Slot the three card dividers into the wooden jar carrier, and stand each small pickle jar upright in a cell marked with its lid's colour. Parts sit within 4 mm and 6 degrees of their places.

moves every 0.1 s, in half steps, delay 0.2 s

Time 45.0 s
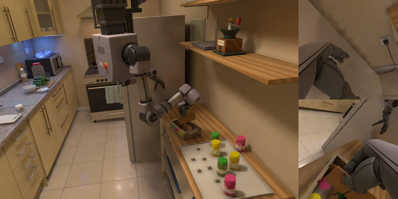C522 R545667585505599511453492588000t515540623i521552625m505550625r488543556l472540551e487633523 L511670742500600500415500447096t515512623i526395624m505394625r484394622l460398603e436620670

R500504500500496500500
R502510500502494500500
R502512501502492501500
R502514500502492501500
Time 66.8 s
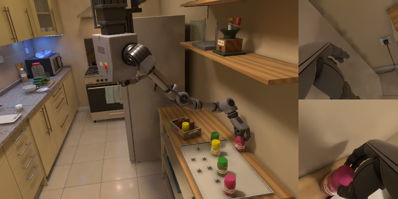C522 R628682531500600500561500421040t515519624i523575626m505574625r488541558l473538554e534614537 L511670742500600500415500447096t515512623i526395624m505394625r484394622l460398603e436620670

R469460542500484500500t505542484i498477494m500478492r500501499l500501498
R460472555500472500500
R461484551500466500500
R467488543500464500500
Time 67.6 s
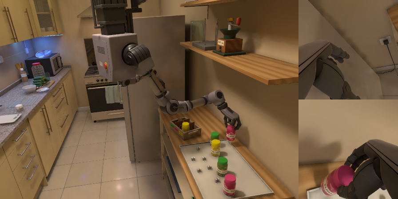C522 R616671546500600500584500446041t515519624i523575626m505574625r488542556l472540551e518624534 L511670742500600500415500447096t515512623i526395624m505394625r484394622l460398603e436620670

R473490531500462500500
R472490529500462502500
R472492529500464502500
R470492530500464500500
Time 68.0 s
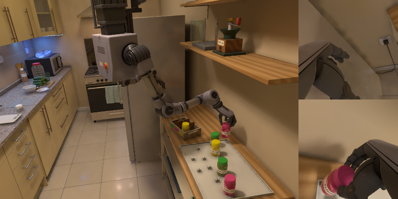C522 R611669552500600499596499471041t515519624i523575626m505574625r488542556l472540551e511627531 L511670742500600500415500447096t515512623i526395624m505394625r484394622l460398603e436620670

R470492528502462500500
R470490528502462500500
R469490526500462500500
R470490528500462500500
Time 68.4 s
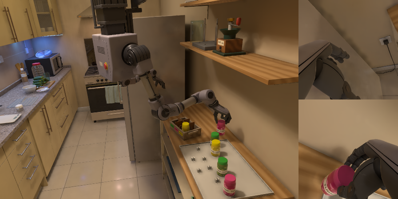C522 R604668558500600500600500497041t515519624i523575626m505574625r488542556l472540551e505629529 L511670742500600500415500447096t515512623i526395624m505394625r484394622l460398603e436620670

R467492526500462502500
R469492526500464502500
R467492524500462502500
R467490526502462500500
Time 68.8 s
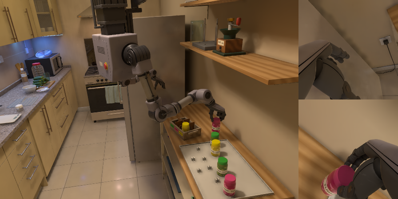C522 R598666564500600499597500524041t515519624i523575626m505574625r488542556l472540551e501631526 L511670742500600500415500447096t515512623i526395624m505394625r484394622l460398603e436620670

R467490524502462500500
R467492524500462500500
R466490523500462500500
R466492523500464502500
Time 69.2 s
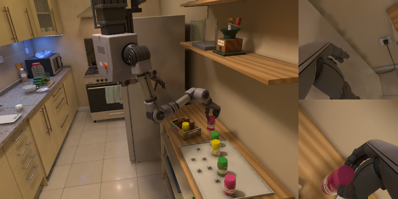C522 R591665569500600500587500550041t515519624i523575626m505574625r488542556l472540551e498631524 L511670742500600500415500447096t515512623i526395624m505394625r484394622l460398603e436620670

R464492521500462502500
R464490523500462502500
R466490521500462500500
R464490521500462500500
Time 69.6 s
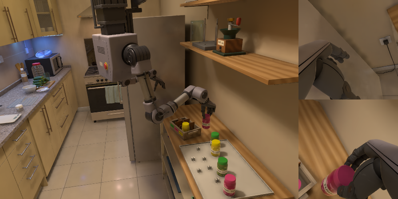C522 R583663574500600499570500571041t515519624i523575626m505574625r488542556l472540551e496631523 L511670742500600500415500447096t515512623i526395624m505394625r484394622l460398603e436620670

R456490523500462502500
R451488526500464502500
R447488529500472502500
R447490527500480502500
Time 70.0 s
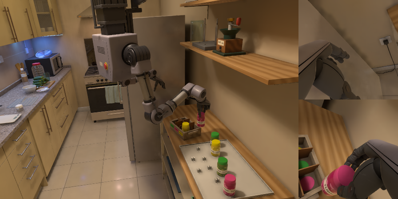C522 R575661579500600499548501588041t515519624i523575626m505574625r488542556l472540551e495632523 L511670742500600500415500447096t515512623i526395624m505394625r484394622l460398603e436620670

R456490521502488501500
R470492511
R485494506500500500500
hold
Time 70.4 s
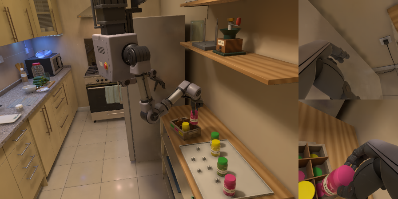C522 R565660584500600500536500593041t515519624i523575626m505574625r488542556l472540551e489633528 L511670742500600500415500447096t515512623i526395624m505394625r484394622l460398603e436620670

hold
hold
R504500499
R506500499499500502500
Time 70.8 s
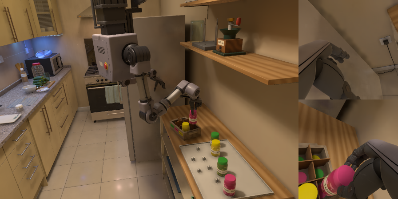C522 R564659584500600500537500593041t515519624i523575626m505574625r488542556l472540551e487633529 L511670742500600500415500447096t515512623i526395624m505394625r484394622l460398603e436620670

R504508499
R502516500
R500526500
R500534500
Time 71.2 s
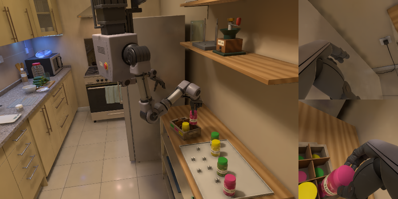C522 R564661584499600499537501593041t515519624i523575626m505574625r488542556l472540551e488633529 L511670742500600500415500447096t515512623i526395624m505394625r484394622l460398603e436620670

R500540500
R500548500
R500550500
R500548500
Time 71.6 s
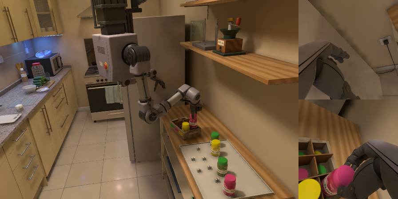C522 R564668584499600499537501593041t515519624i523575626m505574625r488542556l472540551e487633529 L511670742500600500415500447096t515512623i526395624m505394625r484394622l460398603e436620670

R500540500
R500532500500500498500
R500520500
R500512500
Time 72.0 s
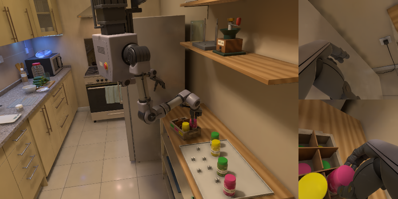C522 R564678584499600499537501593041t515519624i523575626m505574625r488542556l472540551e485633529 L511670742500600500415500447096t515512623i526395624m505394625r484394622l460398603e436620670

hold
hold
hold
R500502500t503522495i499488498m500489497
Rt501500500i500500501m500499500
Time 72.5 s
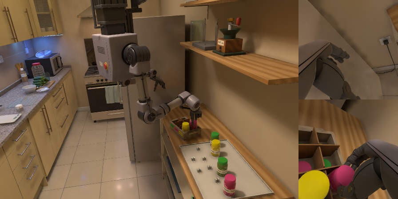C522 R565680584500600499537501593041t515519624i523575626m505574625r488542556l472540551e485633529 L511670742500600500415500447096t515512623i526395624m505394625r484394622l460398603e436620670

Rt500499500i500501500m500501500
hold
Rt499501500i500501500m500501500
Rt500501500i500501500m500501500
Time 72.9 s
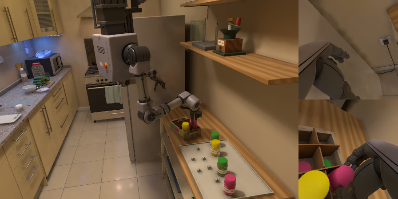C522 R565680584500600499537501593045t515516625i523576626m505575626r488542556l472540551e485633529 L511670742500600500415500447096t515512623i526395624m505394625r484394622l460398603e436620670

Rt500497500i500505500m500505500
Rt500493500i501507500m500508500r500498505l500499504
Rm500506500r500498506
Rt500497500i500502500m500502500r500498507l500499505
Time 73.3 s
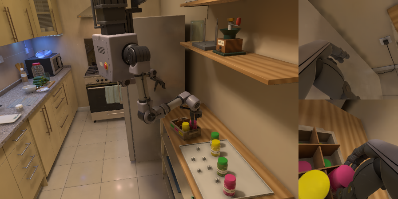C522 R564680584500600499537501593049t515514625i523579626m505578626r488542556l472540551e485633529 L511670742500600500415500447096t515512623i526395624m505394625r484394622l460398603e436620670

Rt500501500i500499500r500499505l500499505
R500498500r500500504
hold
Rt500501500l500500501
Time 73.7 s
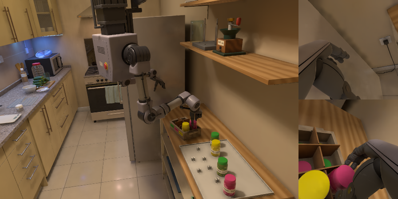C522 R565680584500600499537501593057t515510625i524583626m505582626r489540564l473538558e485633529 L511670742500600500415500447096t515512623i526395624m505394625r484394622l460398603e436620670

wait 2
R500480500t500496500i500504500m500505500
R503460495t500495500i500505500m500506500
R517452475
R529458450500502500500
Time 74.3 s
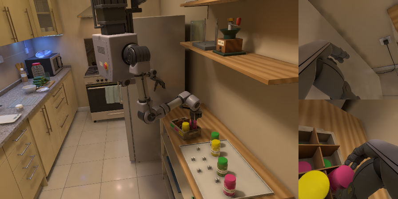C522 R564679584500600499537501593056t515511625i524583626m505582626r489540566l473538559e485633529 L511670742500600500415500447096t515512623i526395624m505394625r484394622l460398603e436620670

R544470426500508500500
R551484412500514502500
R554494407500522502500
R555498404500526500500
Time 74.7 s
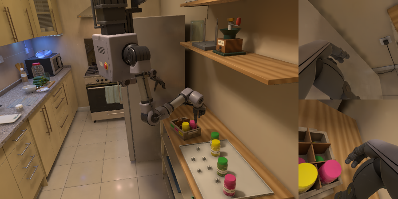C522 R570670575500600499539501592065t515507625i524587626m505587626r489540566l473538559e491631517 L511670742500600500415500447096t515512623i526395624m505394625r484394622l460398603e436620670

R555500404500530498500
R557498404500530498500
R555498404500530500500
R555498404502530500500
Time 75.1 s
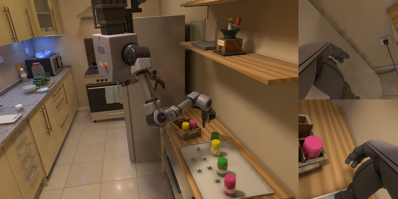C522 R581669555499600499554501584065t515507625i524587626m505587626r489540566l473538559e499623495 L511670742500600500415500447096t515512623i526395624m505394625r484394622l460398603e436620670

R555500404500530498500
R555500404500530498500
R554498407500530498500
R555500404500530500500
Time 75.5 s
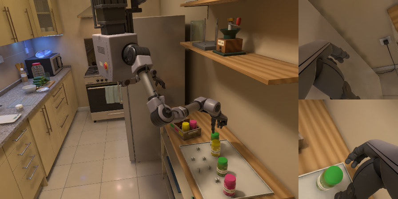C522 R593669535499600500571501570066t515507625i524587626m505587626r489540566l473538559e505611480 L511670742500600500415500447096t515512623i526395624m505394625r484394622l460398603e436620670

R555500404500530498500
R554498409500530498500
R554498407500530498500
R556498406500528500500
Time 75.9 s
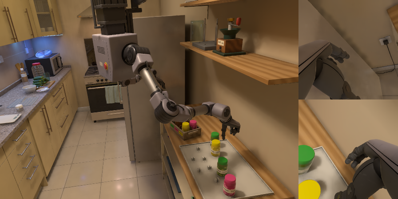C522 R604669516499600500585500553066t515507625i524587626m505587626r489540566l473538559e510602472 L511670742500600500415500447096t515512623i526395624m505394625r484394622l460398603e436620670

R552500409498524500500
R548500418498516499500
R542500428500510498500
R535498440500506498500
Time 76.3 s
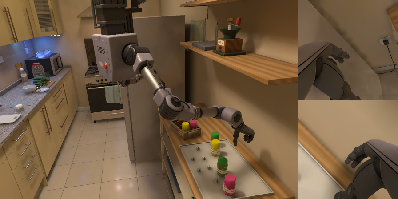C522 R615668496499600500593501536066t515507625i524587626m505587626r489540566l473538559e516597472 L511670742500600500415500447096t515512623i526395624m505394625r484394622l460398603e436620670

R525498457
R516500473
R507500486
R503500495
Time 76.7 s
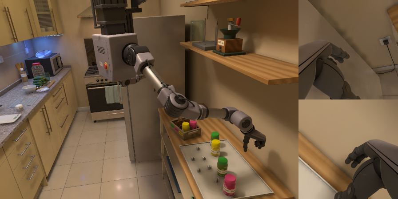C522 R622668483500600500595500531066t515507625i524587626m505587626r489540566l473538559e522596475 L511670742500600500415500447096t515512623i526395624m505394625r484394622l460398603e436620670

R500500500
hold
hold
hold
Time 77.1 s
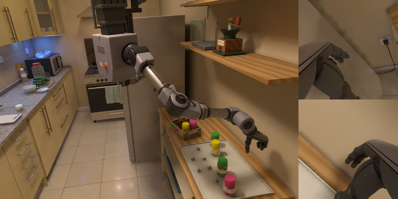C522 R623668482500600500595500531066t515507625i524587626m505587626r489540566l473538559e523596475 L511670742500600500415500447096t515512623i526395624m505394625r484394622l460398603e436620670

B496501501
B487503503
B473506507
B459509510
B448511513
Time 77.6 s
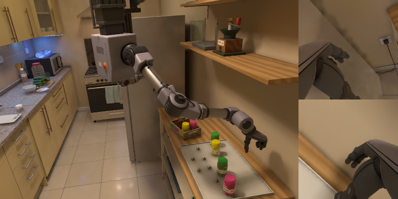C522 R621668482501600500595500531066t515507625i524587626m505587626r489540566l473538559e521596475 L507670742500600500415500447096t515512623i526395624m505394625r484394622l460398603e434620669

B441513515
B438513516
B440513515
B446512513
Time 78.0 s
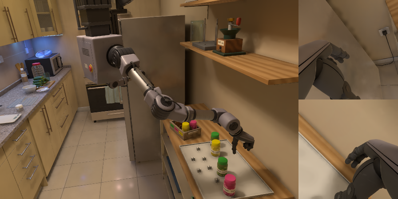C522 R603668481500600500594500535066t515507625i524587626m505587626r489540566l473538559e505596471 L479670736500600500418500443096t515512623i526395624m505394625r484394622l460398603e412620662

B454510511
B467507508
B482504505
hold
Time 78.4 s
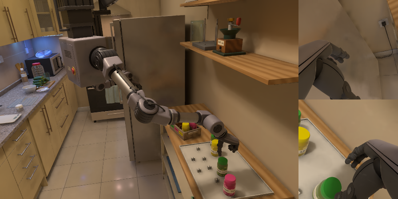C522 R585669479500600500592500538066t515507625i524587626m505587626r489540566l473538559e487596465 L452670730500600500420500440096t515512623i526395624m505394625r484394622l460398603e386620653

hold
hold
hold
hold
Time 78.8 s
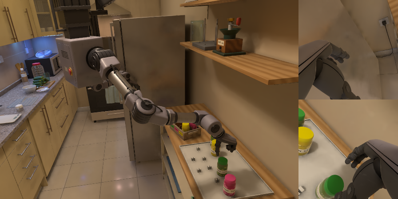C522 R584668479501600500592499539066t515507625i524587626m505587626r489540566l473538559e484596464 L449670729500600500420500440096t515512623i526395624m505394625r484394622l460398603e381620651

hold
R498518499t500501500i500501500m500499500
R495536497t500505500i500498500m500495500
R495550497t500508500i499494500m500492500
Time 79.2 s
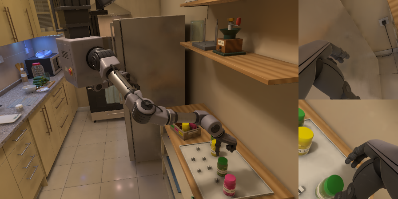C522 R584668479500600500592500539066t515507625i524587626m505587626r489540566l473538559e484596464 L449670729500600500420500440096t515512623i526395624m505394625r484394622l460398603e381620651

R496552499t500511500i499491500m500489500
R498544500t500511500i499491500m500489500
R500532500t500510500i499491500m500488500
R500518500t500502500i499490499m500498500
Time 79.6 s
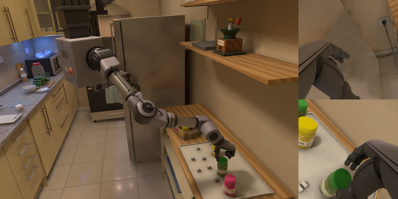C522 R583678479500600500592500539049t515515625i524581626m505578626r489540566l473538559e485601470 L449670729500600500420500440096t515512623i526395624m505394625r484394622l460398603e381620651

R500508500t500498499i500496499m500500499
Rt501517497i499492498m500492497r500500499l500500499
Rt503534491i499485497m500484495r500500497l500500497
Rt505546483i498478494m500479492
